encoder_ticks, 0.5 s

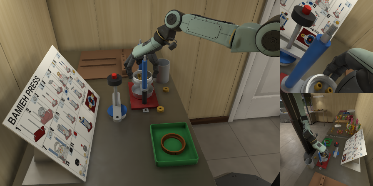R joints 34 13 77 25 -61 -43, 591 -235 895, 0 0 -100, 100 5 0, 83, tips 17 5 148, 32 107 150, 9 108 150, -13 52 67. Torso joints 833. Camera 483 564 1408, 12 -79 -61, -99 -14 -1
2434,2195,2928,2327,1349,1557,83,17,5,148,32,107,150,9,108,150,-13,52,67,833

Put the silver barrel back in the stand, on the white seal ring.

2442,2184,3020,2316,1271,1583,113,20,-11,148,31,121,150,8,123,150,-13,49,78,833
